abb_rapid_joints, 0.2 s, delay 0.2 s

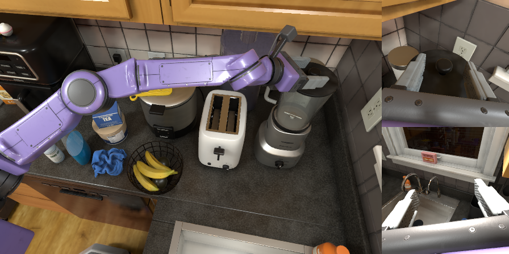R joints 148 96 73 113 93 61 -30, 501 -377 512, 87 44 -20, 48 -86 16, 94. L joints 125 41 30 41 89 25 34, 767 622 400, 84 45 -31, 47 -88 0, 65. Torso joints 840. Camera 568 117 815, -14 56 -81, 98 19 -4
T_ROB_R: MoveAbsJ [148.4,96.3,73.4,112.7,92.6,60.9,-30.5], vmax, fine, tool0;
T_ROB_R: g_MoveTo 94.0;
T_ROB_L: MoveAbsJ [125.0,40.7,29.5,40.8,88.7,25.3,33.8], vmax, fine, tool0;
T_ROB_L: g_MoveTo 64.9;
Set_torso [840.0];

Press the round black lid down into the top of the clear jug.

T_ROB_L: MoveAbsJ [151.1,42.7,11.0,71.1,66.7,28.9,61.1], vmax, fine, tool0;
